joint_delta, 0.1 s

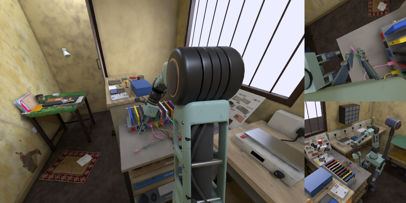R joints 8 13 -3 105 25 71 -103, 451 31 957, -4 40 -91, 99 -12 -10, 17. Torso joints 228. Base. Camera 6 106 1391, 83 -27 -48, -31 -95 0

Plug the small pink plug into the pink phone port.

R525534518526545517278500 B500500500
